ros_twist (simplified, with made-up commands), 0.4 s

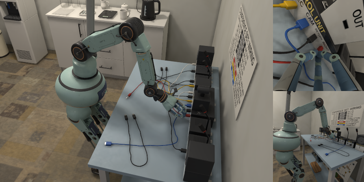R 613 -107 52, 81 1 -58, 30 -86 40, 0, tips 0 -9 149, 1 1 145, -9 4 149. Base. Camera 596 -1158 1027, -20 76 -62, 97 25 0

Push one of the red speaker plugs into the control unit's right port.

twist: {linear: {x: 0.018, y: 0.000, z: -0.001}, angular: {x: -0.01, y: 0.00, z: -0.02}}
gripper: {position: 0.000}
thumb: {thumb_x: 0.000, thumb_y: 0.000, thumb_z: 0.000}
index: {index_x: 0.000, index_y: 0.000, index_z: 0.000}
middle: {middle_x: 0.000, middle_y: 0.000, middle_z: 0.000}
cmd_vel: {linear: {x: 0.000, y: 0.000}, angular: {z: 0.000}}
